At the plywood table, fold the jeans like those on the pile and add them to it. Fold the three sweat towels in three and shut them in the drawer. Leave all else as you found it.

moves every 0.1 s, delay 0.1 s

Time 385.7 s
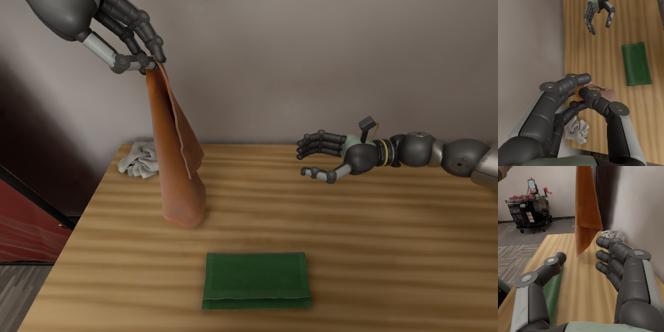C548 R536596336401515502501498600046t500467645i523531647m500532646r477531647e644560264 L463542340560576526489540409000t500505642i523505642m500490648r477510642e374517268 E500549

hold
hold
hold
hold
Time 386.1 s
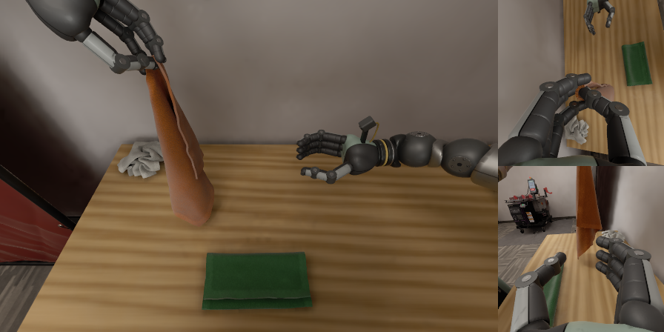C548 R536596336401515502501498600046t500467645i523531647m500532646r477531647e644560264 L463542340560576526489540409000t500505642i523505642m500490648r477510642e374517268 E500549

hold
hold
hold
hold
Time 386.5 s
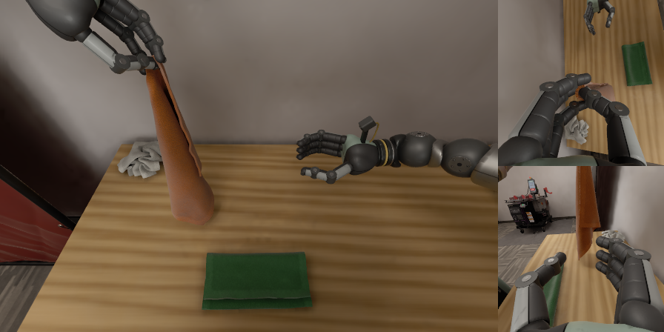C548 R536596336401515502501498600046t500467645i523531647m500532646r477531647e644560264 L463542340560576526489540409000t500505642i523505642m500490648r477510642e374517268 E500549

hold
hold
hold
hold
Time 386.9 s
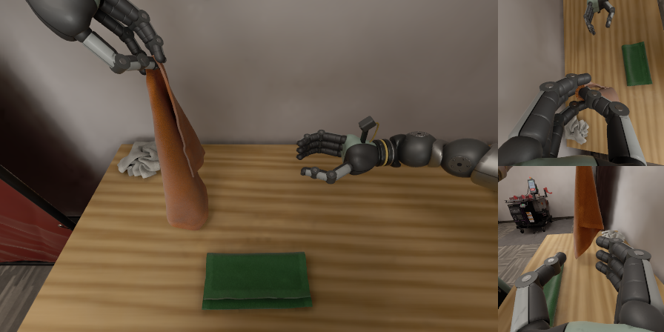C548 R536596336401515502501498600046t500467645i523531647m500532646r477531647e644560264 L463542340560576526489540409000t500505642i523505642m500490648r477510642e374517268 E500549

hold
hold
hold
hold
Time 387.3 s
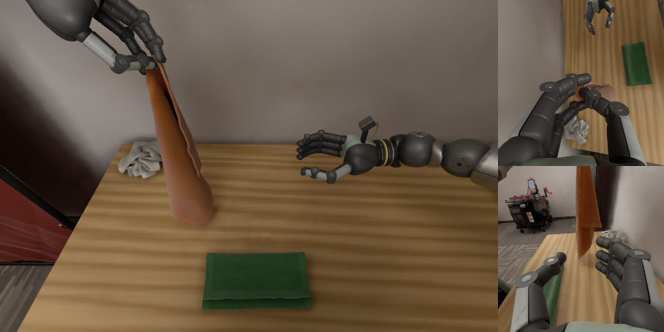C548 R536596336401515502501498600046t500467645i523531647m500532646r477531647e644560264 L463542340560576526489540409000t500505642i523505642m500490648r477510642e374517268 E500549

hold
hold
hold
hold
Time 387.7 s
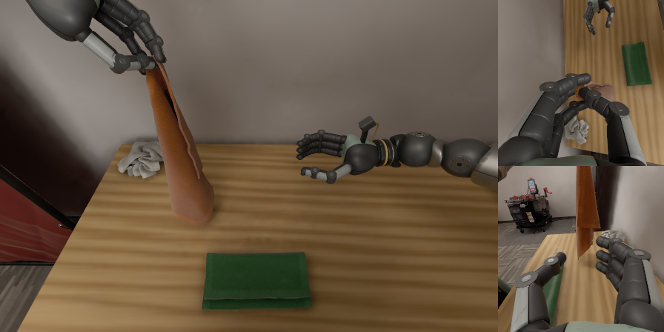C548 R536596336401515502501498600046t500467645i523531647m500532646r477531647e644560264 L463542340560576526489540409000t500505642i523505642m500490648r477510642e374517268 E500549

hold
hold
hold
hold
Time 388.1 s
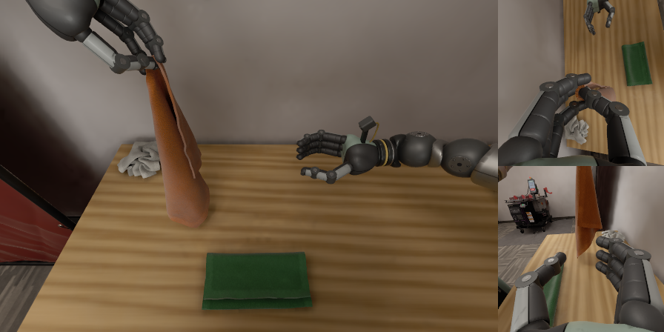C548 R536596336401515502501498600046t500467645i523531647m500532646r477531647e644560264 L463542340560576526489540409000t500505642i523505642m500490648r477510642e374517268 E500549

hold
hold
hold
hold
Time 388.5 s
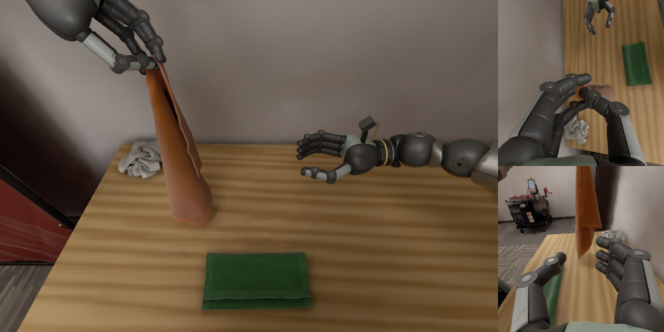C548 R536596336401515502501498600046t500467645i523531647m500532646r477531647e644560264 L463542340560576526489540409000t500505642i523505642m500490648r477510642e374517268 E500549

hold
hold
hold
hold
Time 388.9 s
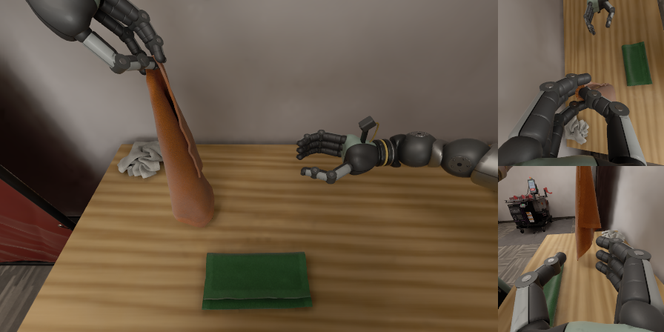C548 R536596336401515502501498600046t500467645i523531647m500532646r477531647e644560264 L463542340560576526489540409000t500505642i523505642m500490648r477510642e374517268 E500549

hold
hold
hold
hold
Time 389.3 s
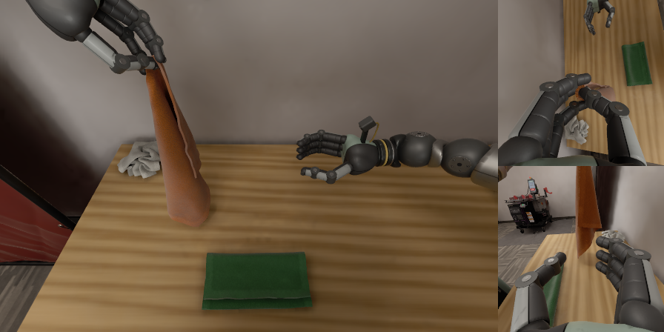C548 R536596336401515502501498600046t500467645i523531647m500532646r477531647e644560264 L463542340560576526489540409000t500505642i523505642m500490648r477510642e374517268 E500549

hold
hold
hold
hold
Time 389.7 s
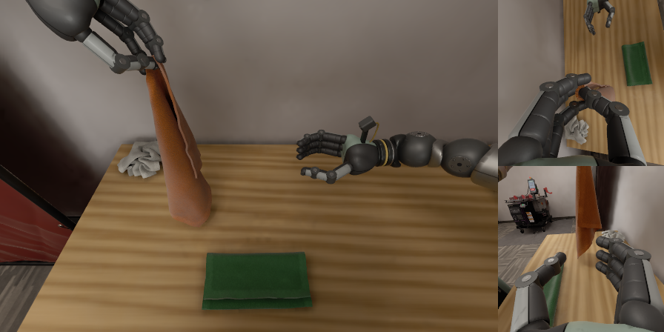C548 R536596336401515502501498600046t500467645i523531647m500532646r477531647e644560264 L463542340560576526489540409000t500505642i523505642m500490648r477510642e374517268 E500549

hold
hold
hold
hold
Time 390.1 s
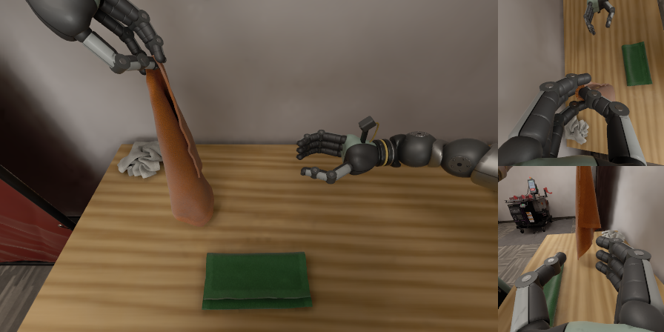C548 R536596336401515502501498600046t500467645i523531647m500532646r477531647e644560264 L463542340560576526489540409000t500505642i523505642m500490648r477510642e374517268 E500549

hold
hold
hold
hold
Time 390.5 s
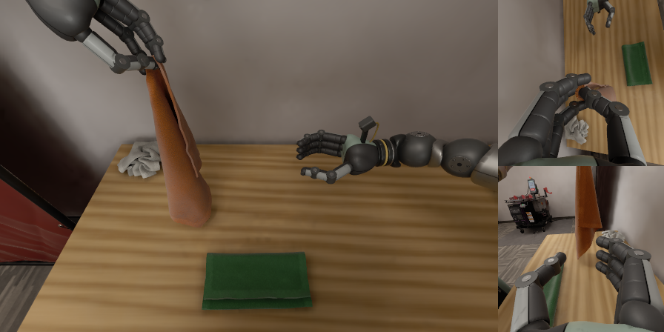C548 R536596336401515502501498600046t500467645i523531647m500532646r477531647e644560264 L463542340560576526489540409000t500505642i523505642m500490648r477510642e374517268 E500549

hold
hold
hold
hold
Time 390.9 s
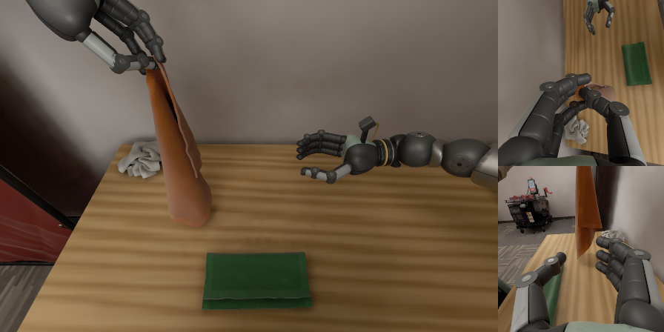C548 R536596336401515502501498600046t500467645i523531647m500532646r477531647e644560264 L463542340560576526489540409000t500505642i523505642m500490648r477510642e374517268 E500549

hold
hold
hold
R505503498 L501506500499499499500
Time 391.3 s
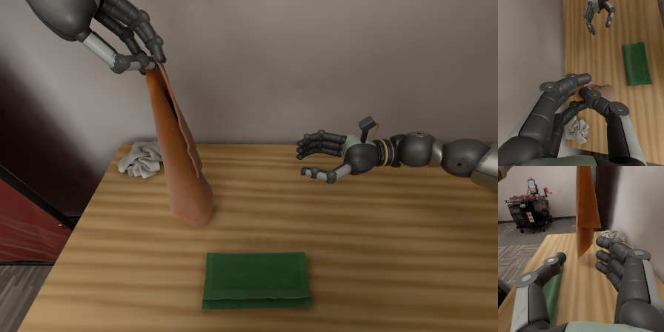C548 R536596336401515502501498600046t500467645i523531647m500532646r477531647e644560264 L463542340560576526489540409000t500505642i523505642m500490648r477510642e374517268 E500549

R510507497500501499500 L502514503498498499500
R515510497500501498500 L504522505498497498500
R519513497501501498500 L507527506497497497500
R521515497501501498500 L511529506497497497500
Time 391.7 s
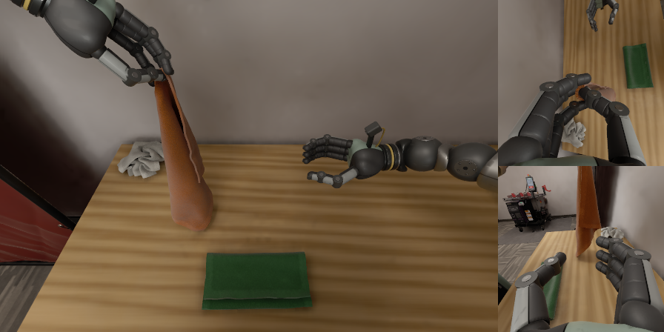C548 R541600335401517503502497600046t500467645i523531647m500532646r477531647e644560262 L465549343561575526493537408000t500505642i523505642m500490648r477510642e373520269 E500549

R521515496501501498500 L516527506497496497500
R519513496501501498500 L521524504498497497500
R518513497501501498500 L524521503498498497500e505504513
R517512496501501498500 L526518502498498497500e508501514
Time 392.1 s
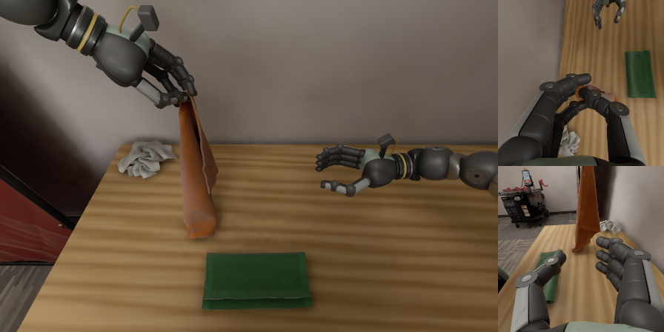C548 R550607334402520505504496600046t500467645i523531647m500532646r477531647e646560257 L473561345563574525498533406000t500505642i523505642m500490648r477510642e374524274 E500549

R515511496501501498500 L527515502498497497500
R514510497501501498500 L529513501498497496500
R513510497501501498500 L530510500499498496500
R512509497501501498500 L531508499498498496500
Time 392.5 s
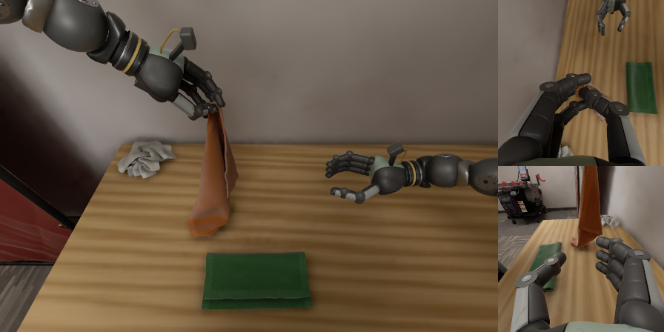C548 R557612333403523507506494600046t500467645i523531647m500532646r477531647e647560254 L486568347565571525504530405000t500505642i523505642m500490648r477510642e378525281 E500549

R511508497501501498500 L531507499498498496500
R510507497501501498500 L527505499499498497500e514510521
R508506497501500498500 L523503499499498497500e512523524
R505505498501500499500 L517502499499499497500e511528522
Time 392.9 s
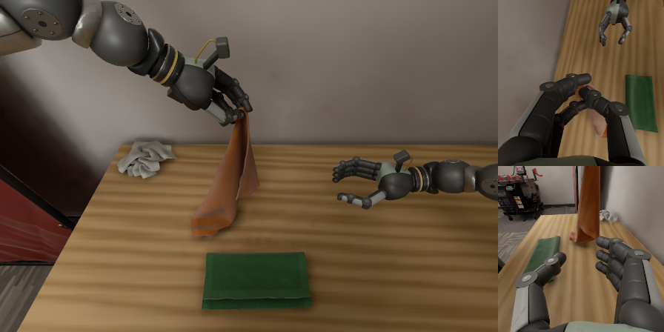C548 R562616332404525509507493599046t500467645i523531647m500532646r477531647e647560252 L499571347568569525508527404000t500505642i523505642m500490648r477510642e384527290 E500549

R503503499 L511502499499499498500e509522516
R501501498 L505500498e504512508
hold
hold
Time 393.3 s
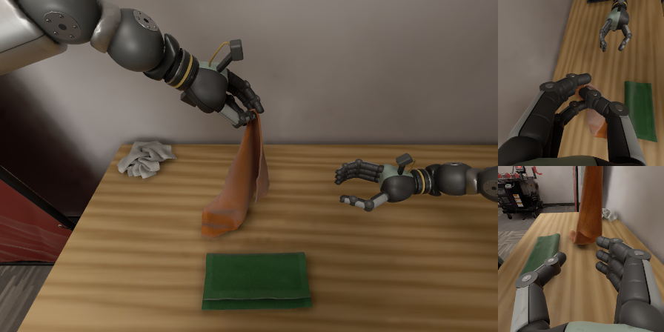C548 R564617332404525509507492599046t500467645i523531647m500532646r477531647e647560251 L503572347569568525509525404000t500505642i523505642m500490648r477510642e387536296 E500549

hold
hold
hold
hold
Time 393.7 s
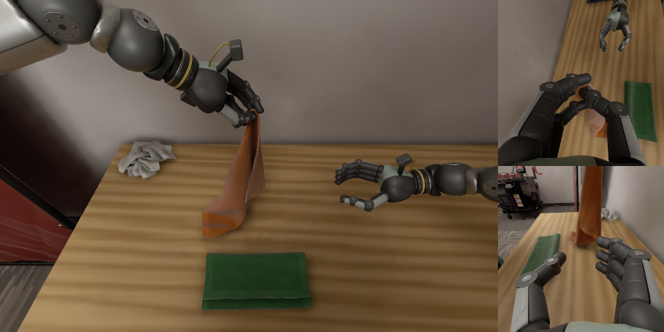C548 R564617332404526509507492599046t500467645i523531647m500532646r477531647e647560251 L503572347569568525509526404000t500505642i523505642m500490648r477510642e387536297 E500549

L499499499
hold
hold
hold
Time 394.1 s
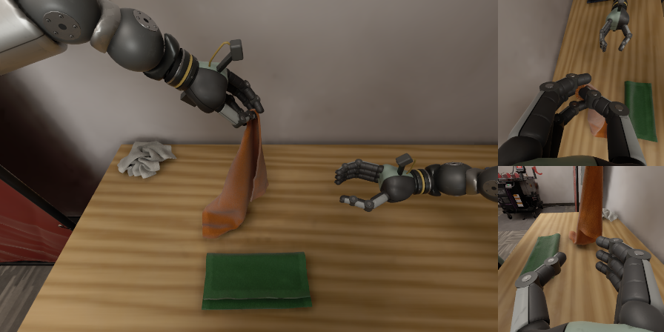C548 R564617332404526509507492599046t500467645i523531647m500532646r477531647e647560251 L503572347569568525509526404000t500505642i523505642m500490648r477510642e387536297 E500549

hold
hold
hold
hold
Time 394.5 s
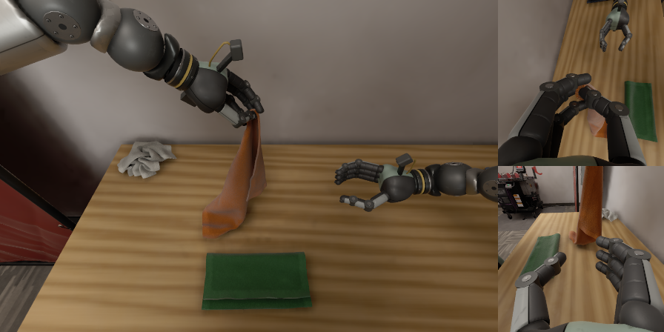C548 R564617332404526509507492599046t500467645i523531647m500532646r477531647e647560251 L503572347569568525509526404000t500505642i523505642m500490648r477510642e387536297 E500549

hold
hold
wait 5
Li500494501r500495500
Li500495500
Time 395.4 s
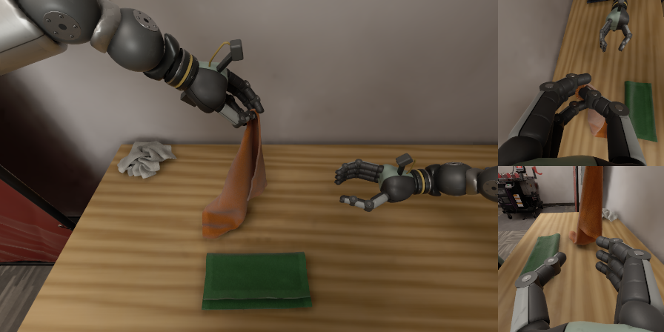C548 R564617332404526509507492599046t500467645i523531647m500532646r477531647e647560251 L503572347569568525509526404000t500505642i523505642m500490648r477510642e387536297 E500549

Li500495500r500495500
Li500493501r500495500
Li500492502r500494500
Li500492502r500493501
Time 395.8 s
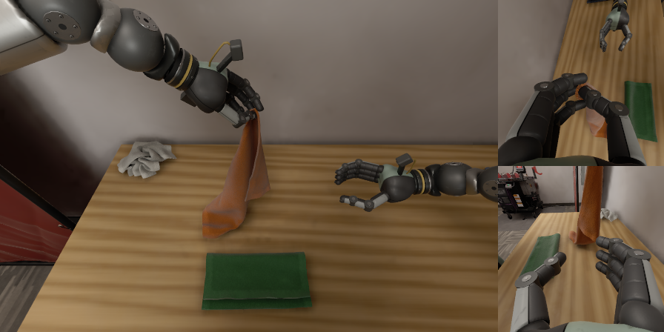C548 R564617332404526509507492599046t500467645i523531647m500532646r477531647e647560251 L503572347569568525509526404000t500505642i523498643m500489648r477504641e387536297 E500549

Li500492502r500492502
Li500492502r500491503
Li500492501r500491502
Li500492501r500491502
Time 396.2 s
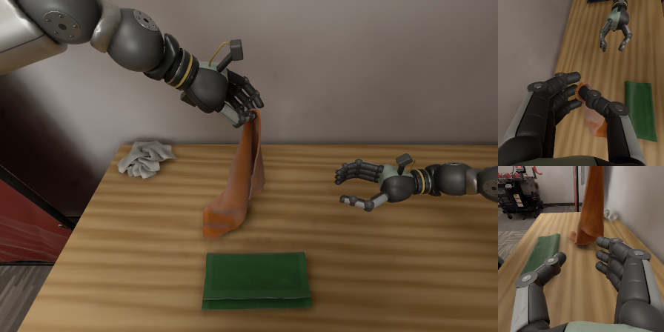C548 R564617332404526509507492599046t500467645i523531647m500532646r477531647e647560251 L503572347569568525509526404000t500505642i523489645m500489648r477495643e387536297 E500549

Li500492501r500491502
Li500491501r500491502
Li500492501r500491501
Lr500491501
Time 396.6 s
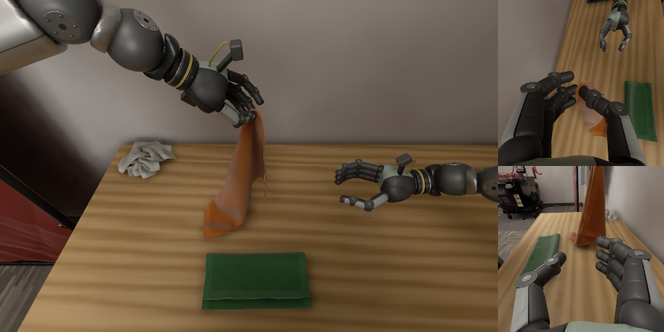C548 R564617332404526509507492599046t500467645i523531647m500532646r477531647e647560251 L503572347569568525509526404000t500505642i523479646m500489648r477484646e387536297 E500549

Lr500493501
hold
hold
hold
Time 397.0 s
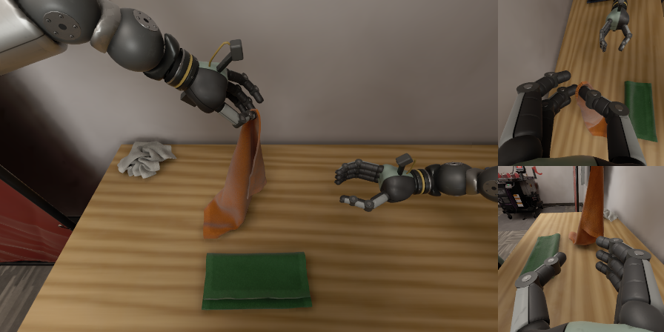C548 R564617332404526509507492599046t500467645i523531647m500532646r477531647e647560251 L503572347569568525509526404000t500505642i523476647m500489648r477477647e387536297 E500549

hold
hold
hold
hold
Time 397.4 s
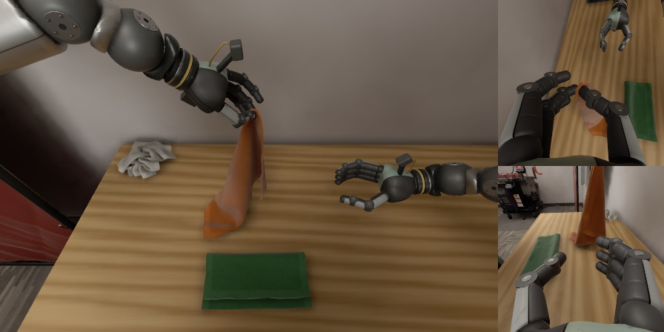C548 R564617332404526509507492599046t500467645i523531647m500532646r477531647e647560251 L503572347569568525509526404000t500505642i523476647m500489648r477476647e387536297 E500549

hold
hold
hold
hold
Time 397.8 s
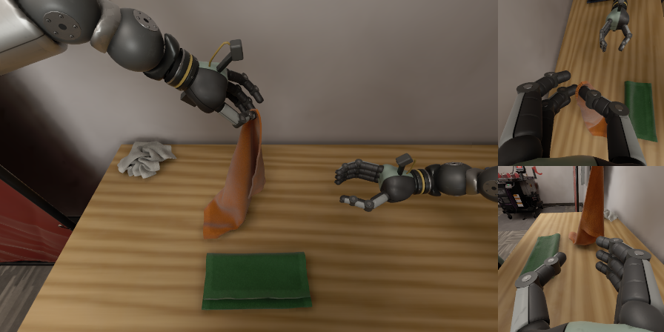C548 R564617332404526509507492599046t500467645i523531647m500532646r477531647e647560251 L503572347569568525509526404000t500505642i523476647m500489648r477476647e387536297 E500549

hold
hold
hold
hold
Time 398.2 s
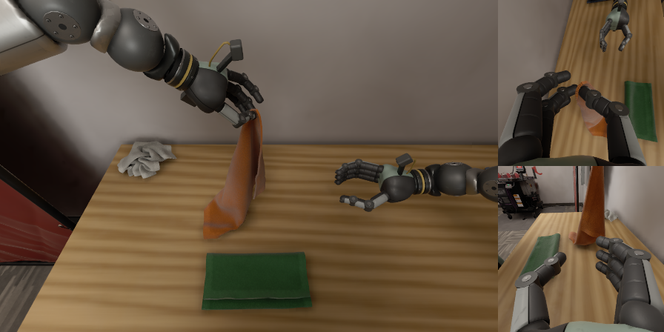C548 R564617332404526509507492599046t500467645i523531647m500532646r477531647e647560251 L503572347569568525509526404000t500505642i523476647m500489648r477476647e387536297 E500549

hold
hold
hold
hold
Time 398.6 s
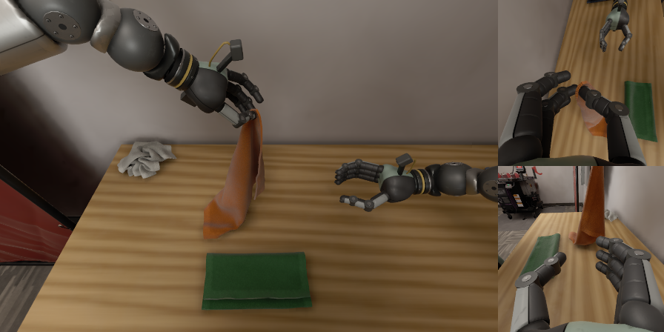C548 R564617332404526509507492599046t500467645i523531647m500532646r477531647e647560251 L503572347569568525509526404000t500505642i523476647m500489648r477476647e387536297 E500549

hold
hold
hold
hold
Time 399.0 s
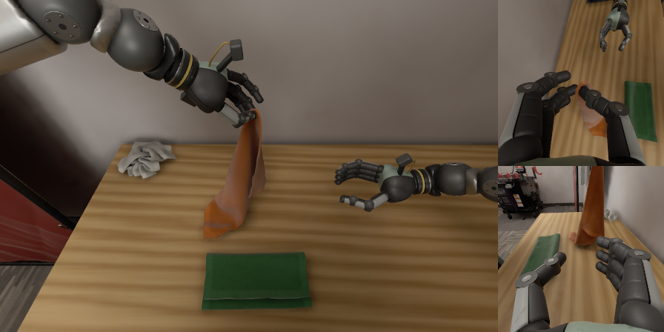C548 R564617332404526509507492599046t500467645i523531647m500532646r477531647e647560251 L503572347569568525509526404000t500505642i523476647m500489648r477476647e387536297 E500549

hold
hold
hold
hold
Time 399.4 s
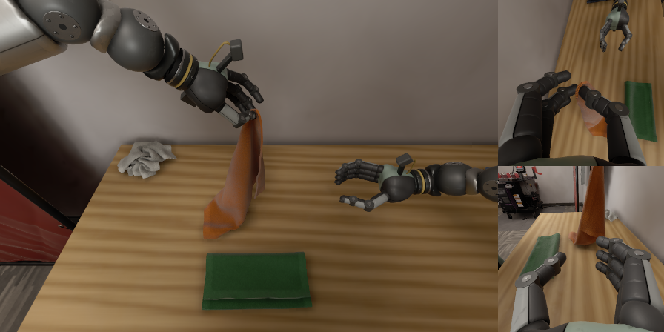C548 R564617332404526509507492599046t500467645i523531647m500532646r477531647e647560251 L503572347569568525509526404000t500505642i523476647m500489648r477476647e387536297 E500549

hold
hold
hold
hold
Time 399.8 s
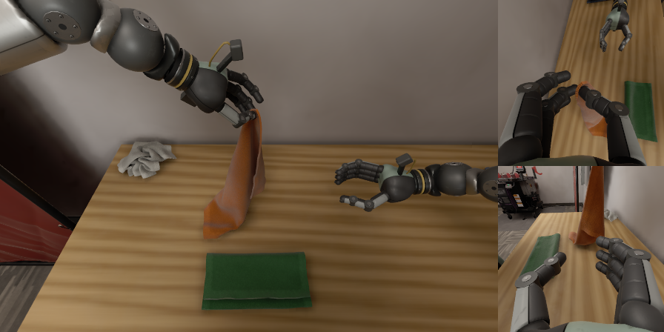C548 R564617332404526509507492599046t500467645i523531647m500532646r477531647e647560251 L503572347569568525509526404000t500505642i523476647m500489648r477476647e387536297 E500549

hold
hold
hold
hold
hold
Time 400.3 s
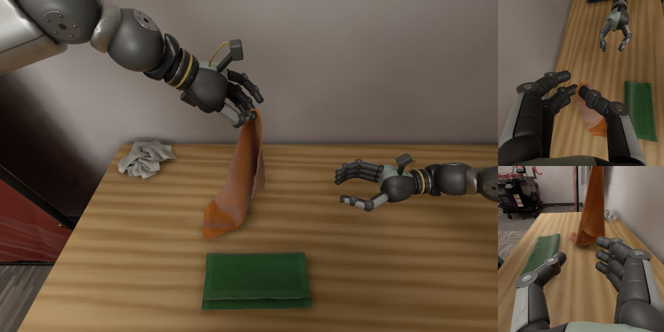C548 R564617332404526509507492599046t500467645i523531647m500532646r477531647e647560251 L503572347569568525509526404000t500505642i523476647m500489648r477476647e387536297 E500549

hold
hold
R493501497500504500500i500499500m500499500
R486503494500507500500
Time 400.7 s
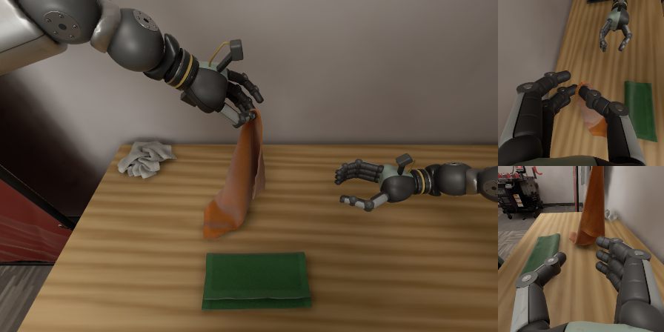C548 R563618332404526509508492599046t500467645i523531647m500532646r477531647e647560251 L503572347569568525509526404000t500505642i523476647m500489648r477476647e387536297 E500549

R479504490499511500500
R474506488498514501500
R471506488498515502500
R470506488499516501500
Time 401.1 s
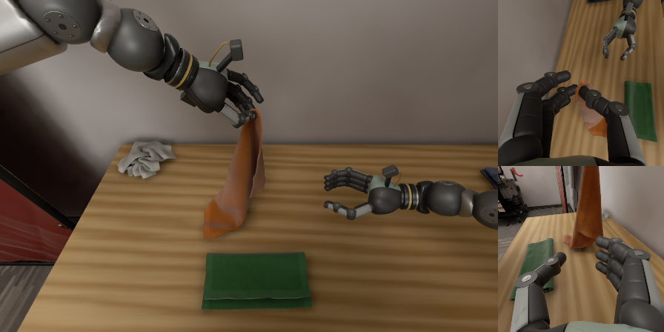C548 R554620328407525526525494597046t500467645i523530647m500531646r477531647e648561246 L503572347569568525509526404000t500505642i523476647m500489648r477476647e387536297 E500549

R471506489499516501500
R471507489498516502500
R471507491498515502500
R471507493499515501500
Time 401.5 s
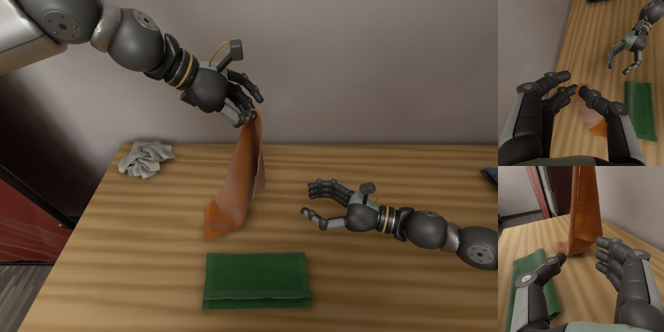C548 R541624324415524546547498588046t500467645i523530647m500531646r477531647e648562244 L503572347569568525509526404000t500505642i523476647m500489648r477476647e387536297 E500549

R471506496500516501500e493518527
R471507498500516501500
R470507501501515500500t500501500
R471508502501515500500
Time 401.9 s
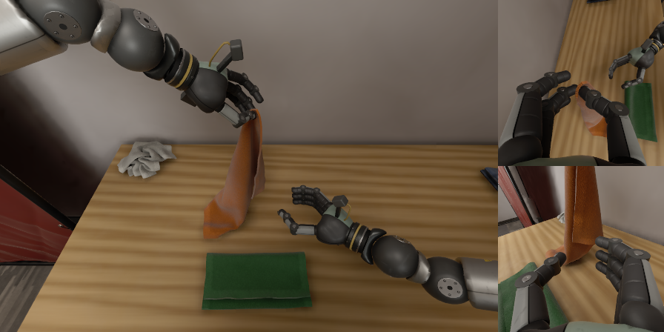C548 R529627324427523565566499575046t500467645i523530647m500531646r477531647e645571255 L503572347569568525509526404000t500505642i523476647m500489648r477476647e387536297 E500549

R473506504501516500500
R475506504501515500500
R477506504501511500500e465544524
R478505504501506500500e470532520
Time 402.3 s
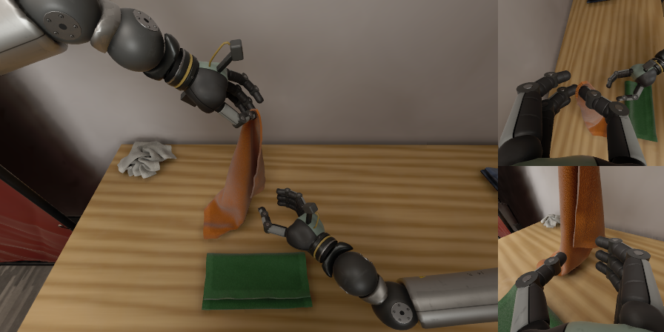C548 R518630326443523579581499559045t500468645i523530647m500531646r477531647e633591269 L503572347569568525509526404000t500505642i523476647m500489648r477476647e387536297 E500549

R481503505
R486502504
R493500502500501500500
R498500500
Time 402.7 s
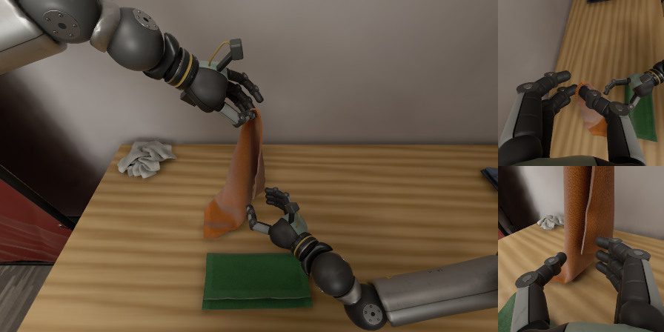C548 R511632328446522581583499556045t500468645i523530647m500531646r477531647e624600276 L503572347569568525509526404000t500505642i523476647m500489648r477476647e388536297 E500549

hold
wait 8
R499499502
R499500506
R499500509
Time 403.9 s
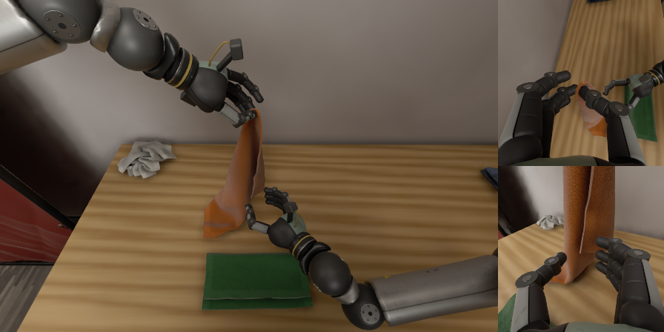C548 R511632329446522581583499555045t500468645i523530647m500531646r477531647e623601276 L503572347569568525509526404000t500505642i523476647m500489648r477476647e387536297 E500549

R499500512
R498501513500499501500
R499501513
R500500513
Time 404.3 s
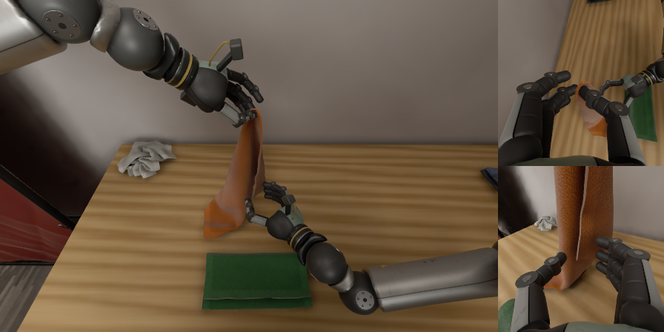C548 R510632334446522581583500556045t500468645i523530647m500531646r477531647e623599278 L503572347569568525509526404000t500505642i523476647m500489648r477476647e387536297 E500549

R500500513e499492508
R501500512e500491507
R504500511e501492504
R505499510e503493502
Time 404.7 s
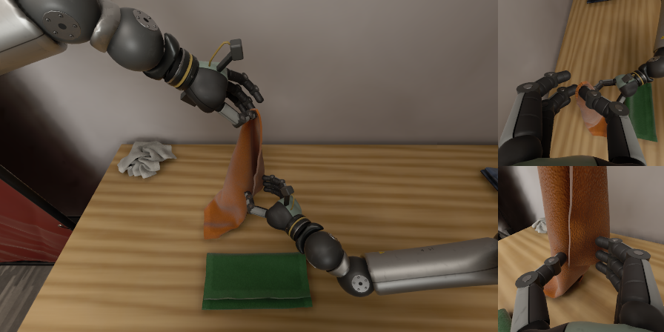C548 R510633340445522581583500556045t500468645i523530647m500531646r477531647e622596281 L504572347569568525509526404000t500505642i523476647m500489648r477476647e387536297 E500549

R505499508e503493502
R504499506
R502499504
R501499502
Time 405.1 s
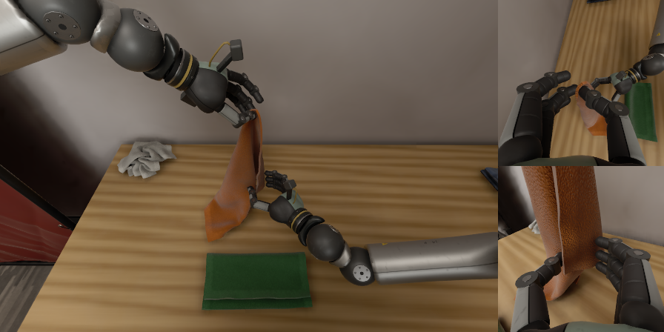C548 R512633344445522581583500556045t500468645i523530647m500531646r477531647e624593282 L503572347569568525509526404000t500505642i523476647m500489648r477476647e387536297 E500549

hold
hold
hold
R503500499
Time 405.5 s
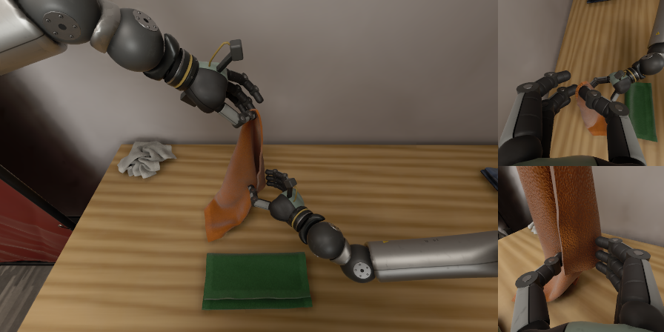C548 R513633345445522581583500556045t500468645i523530647m500531646r477531647e624593282 L503572347569568525509526404000t500505642i523476647m500489648r477476647e387536296 E500549

R506500499
R507499500
R507499500
R507499500
